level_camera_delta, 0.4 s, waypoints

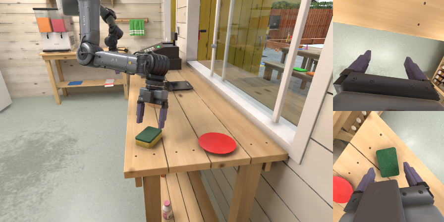R -63 342 627, -14 95 -28, -89 0 46, 82. L -348 336 1380, 16 98 -12, 11 -14 -98, 94. Base. Camera 1312, 0 43 90, 100 1 0

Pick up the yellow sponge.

R494542488499499500465 L500500500 B500500500
